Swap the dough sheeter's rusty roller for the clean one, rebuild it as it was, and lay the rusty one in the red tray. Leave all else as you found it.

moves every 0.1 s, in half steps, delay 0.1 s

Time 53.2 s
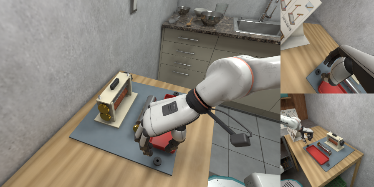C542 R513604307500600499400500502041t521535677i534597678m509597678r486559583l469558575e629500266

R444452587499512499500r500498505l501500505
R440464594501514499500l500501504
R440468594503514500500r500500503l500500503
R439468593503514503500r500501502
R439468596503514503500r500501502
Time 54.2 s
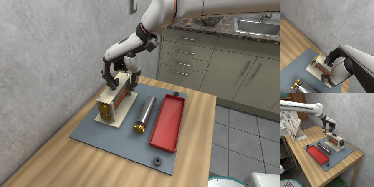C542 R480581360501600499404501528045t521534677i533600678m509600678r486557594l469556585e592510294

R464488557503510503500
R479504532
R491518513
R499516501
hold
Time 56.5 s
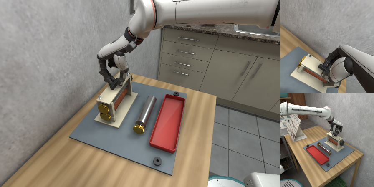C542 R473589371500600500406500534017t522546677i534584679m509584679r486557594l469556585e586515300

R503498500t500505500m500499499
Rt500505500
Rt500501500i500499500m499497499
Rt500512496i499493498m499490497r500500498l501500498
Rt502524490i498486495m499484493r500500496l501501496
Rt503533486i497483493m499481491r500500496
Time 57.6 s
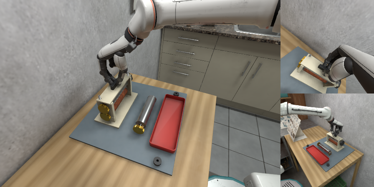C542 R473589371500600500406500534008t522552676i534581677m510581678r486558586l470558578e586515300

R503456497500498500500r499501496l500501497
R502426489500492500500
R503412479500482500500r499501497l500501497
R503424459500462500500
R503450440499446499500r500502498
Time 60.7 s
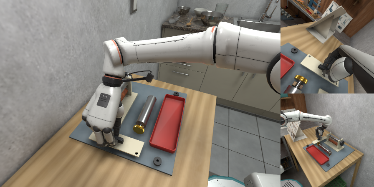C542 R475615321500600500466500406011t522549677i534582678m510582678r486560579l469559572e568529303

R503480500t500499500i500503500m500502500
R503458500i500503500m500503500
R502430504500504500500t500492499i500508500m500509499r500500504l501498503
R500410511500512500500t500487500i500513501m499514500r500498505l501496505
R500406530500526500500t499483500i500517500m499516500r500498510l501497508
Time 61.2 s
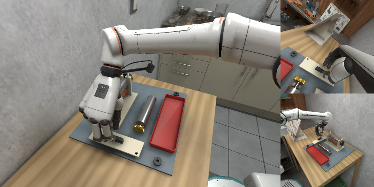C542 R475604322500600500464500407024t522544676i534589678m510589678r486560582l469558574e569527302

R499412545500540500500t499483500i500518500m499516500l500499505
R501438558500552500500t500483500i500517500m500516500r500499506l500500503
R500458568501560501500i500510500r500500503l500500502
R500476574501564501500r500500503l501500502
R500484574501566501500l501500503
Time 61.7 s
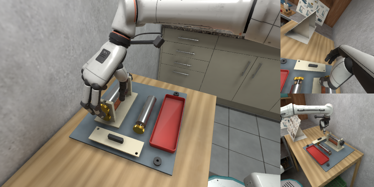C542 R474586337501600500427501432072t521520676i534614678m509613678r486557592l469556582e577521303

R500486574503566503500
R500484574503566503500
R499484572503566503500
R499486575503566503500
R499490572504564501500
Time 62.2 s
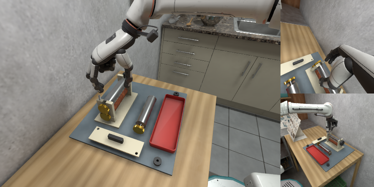C542 R474582357501600498401501489074t522519676i534614678m509614678r486557594l470556584e584516301

R500498568504560501500
R499526551504548501500
R500552535504532501500
R501556517504516501500
R503542506504506501500
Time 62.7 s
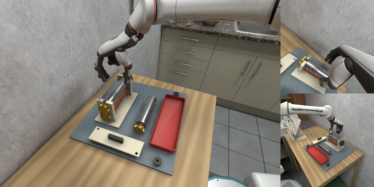C542 R473588372500600498406501533074t522519676i534614678m509614678r486558594l470556584e585516301

R503520497
R503506497
hold
hold
R501510499t500503500i500497500m500497500
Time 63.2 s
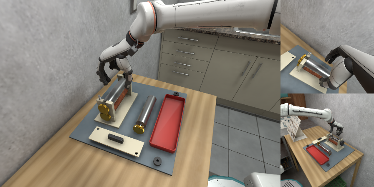C542 R474593373500600500406500534074t522519676i534614678m509614678r486557594l470556584e585515301

R500524497t500506500i500495500m500495500
R500534497i500495500m500495500
R501536499t500504500i500495500m500495500
R503530500t500503500i500495500m500495500
R503524500t500503500i500495500m500495500
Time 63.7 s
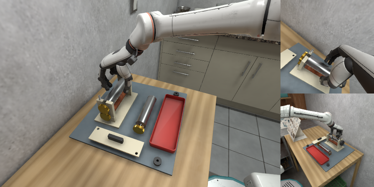C542 R473600372500600500406500534061t522525676i534607678m509607678r486558594l470556584e584516302

R501512499t499504500i500495500m500495500
Rt499504500i500495500m500495500
Rt500504500i500495500m500495500
Rt500504500i500495500m500494500
Rt500504500i500495500m500494500
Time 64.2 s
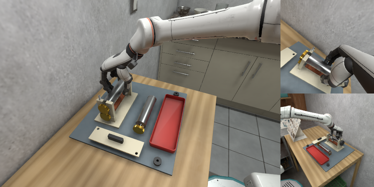C542 R473603372500600500406500534047t521531676i534599678m509599678r486557594l470556584e584517302

Rt500504500i500495500m500499500
R504500498t500504500i499500500
Rt500499500
Rt501514497i499491498m499490497r500500498l500500499
Rt503531491i498482495m499482493r500500496l500500496
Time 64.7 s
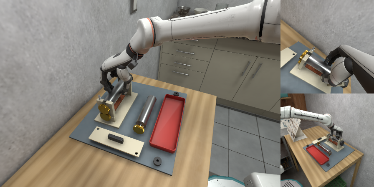C542 R473603372500600500406500534042t521534677i533597678m509597678r486557594l470556584e584517302

Rt504542485i497476493m499477491r500500496l501501496
Rr500500496l501501496
Rt504541485m499477491r500500496l501501497
Rr500500496l501501497
R501494499r499501496l500501497
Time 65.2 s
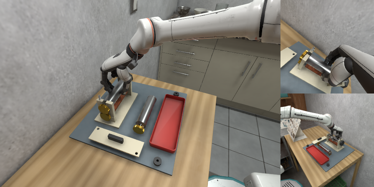C542 R473603372500600500406500534037t521537676i533595678m509595678r486557587l470557578e584517302

R501480499r499501496l500501497
R501458499
R501422499r500501497l500501497
R503398500500502500500
R507380507500510500500r500502498l500501498
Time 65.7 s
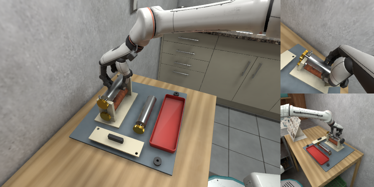C542 R473593372500600500406500534037t521537676i533595678m509595678r486559582l469559574e585516301

R515384514501520499500
R529414524501534499500r499502498
R538448535501550499500
R547484543501560499500
R549508545501562499500
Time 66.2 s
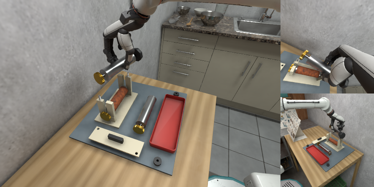C542 R480573379500600499422501562037t522537676i533595678m509595678r485561579l469559572e588513298

R549520548503562497500
R547522546503562497500
R550524546504564496500
R550526546504564496500
R549526548504562496500
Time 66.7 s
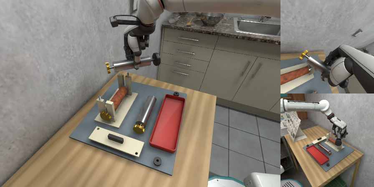C542 R494580393501600499472501596037t522537676i533595678m509595678r485561579l469559572e588512297

R547530546503560497500
R544546541501556496500
R543564536501552496500
R532584527501540496500
R523598519501528496500
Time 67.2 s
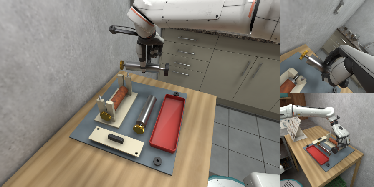C542 R505594404502600499525501597037t522537676i533595678m509595678r485561579l469559572e581520304

R513594507500514497500
R506580500
R503554497
R503534497
R503522497
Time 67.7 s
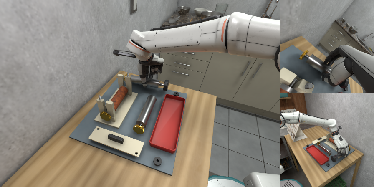C542 R508617406503600499534500594037t522537676i533595678m509595678r485561579l469559572e576526309

R503518497
R501508499
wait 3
R503500497t501521494i499488497m500488496
R503498497t500499500i500499500m500499500
Ri500501500m500501500
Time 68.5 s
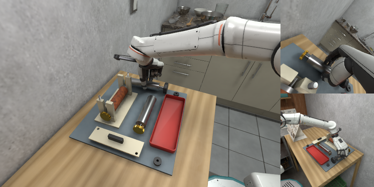C542 R508620407503600499534500594038t522536676i534595678m509595678r485561579l469559572e575527310

R501494496t500499500i500502500m500502500
R500476497t500499500i500502500m500502500
R500454497t500498500i500502500m500502500
R497424494500496500500t500493500i500508500m500508499r500498505l501498504
R492404488500488500500t500489500i500512499m500512499l500498504
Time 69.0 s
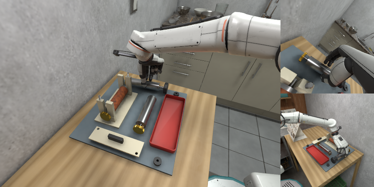C542 R508614406503600499533500594045t521533676i534599678m509599679r485561580l469559572e576526309

R481400474500472500500t500487500i500513499m500513499r501496506l501497508
R469410463500458500500i500508500m500508500r500499507l501499505
R458432454499446501500r500499506l501500504
R454454447499438501500r500501505l501500502
R451470441500434503500r500500503l500500502
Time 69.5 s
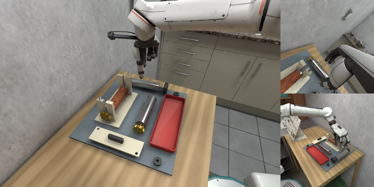C542 R499591397503600500497501600074t521519676i534614678m509614678r486557590l469556581e583517302

R448476441499434504500r500500503l500500502
R450478443497434503500l500500502
R451480444497434503500
R451478444497432506500l501499501
R451484444497434506500
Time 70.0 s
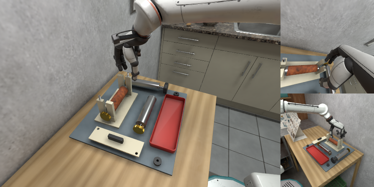C542 R484585382503600501437501578074t521518676i534614678m509614678r486557594l469556584e588512296

R454508447496436504500
R456538451496442504500
R469568466496460504500
R484584479497476503500
R497576489496488502500
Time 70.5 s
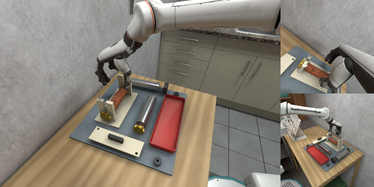C542 R473594370501600501407501537074t521518676i534614678m509614678r486557594l470555584e586514298

R501550496
R503524500
hold
hold
hold
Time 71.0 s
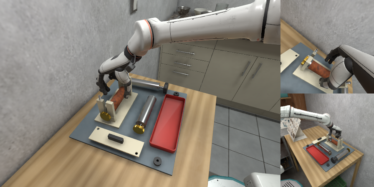C542 R472603369501600500406501534074t521518676i534614678m509614678r486557594l470555584e584516300

R503506497t500505500i500495500m500495500
R501516499
R500524497t500505500i500495500m500495500
R500526497t500504500i500495500m500495500
R501528499501500501500t500504500i500495500m500495500
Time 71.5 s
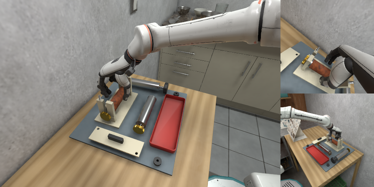C542 R472608369501600500406501534063t522524676i534608678m509608678r486557594l470555584e583517301

R503528500t500503500i500495500m500495500
R501522499t500503500i500495500m500495500
R501514499t500504500i500495500m500495500
R503506497i500495500m500495500
Rt500504500i500495500m500495500
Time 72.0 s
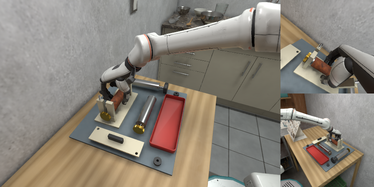C542 R472614369500600500406500534049t522529676i534600678m509599678r486557594l470555584e582518302

Rt500504500i500499500m499500500
Rt500504501m500501500
Rt499504500
Rt499505500
Rt500506500
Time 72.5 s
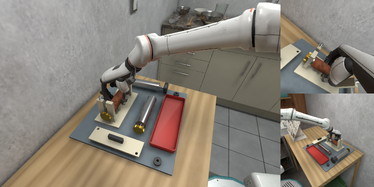C542 R472614369500600500406500534043t521535677i534598678m509599678r486557594l470555584e582518302

Rt501508499i499495499m500496499r500500499
Rt502523493i498487497m499488496r500500496l500501497
Rt504538486i498479494m499481493l501501496
Rt504542484i498477493m499480492r500500496l501501496
Rt504542484i497476493m499479492r500500496l501501496
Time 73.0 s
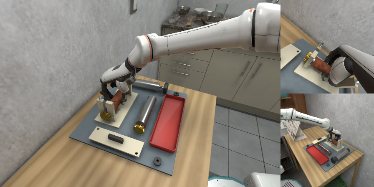C542 R472614369500600500406500534037t522539676i534597678m509597678r486557590l470556581e582518302

Rr500500496
Rr500501496l500501497
Rr500501496l500501497
R500496500
Rr499501496l500501497
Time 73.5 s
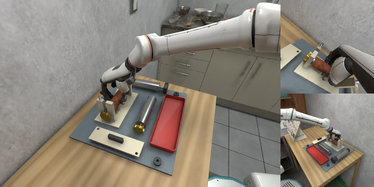C542 R472614369500600500406500534037t521539676i533597678m509597678r486558584l470558576e582518302

hold
hold
R501476499r500502498l500501499
R501450499
R500414500
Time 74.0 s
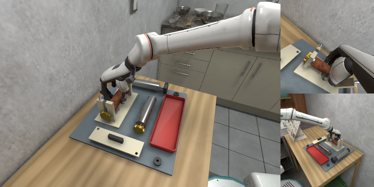C542 R472612369500600500406500534037t521539676i533596678m509597678r486559580l469560573e582518302

R500388500
R500366500
R503358500
R520374494
R538398486
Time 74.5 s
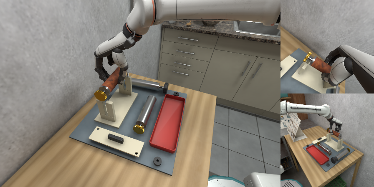C542 R472582369500600500406500534037t521539676i533596678m509597678r486560580l469560572e586514298

R566446476
R588496469
R603536465
R606554465
R603564465
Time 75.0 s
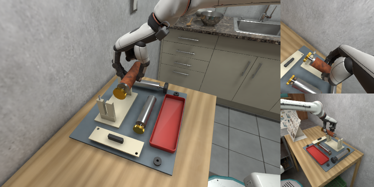C542 R494579361499600501406499534037t521539676i533596678m509597678r486560580l469560572e602505288

R603564465
R603564465
R603564465
R596562466
R580556473
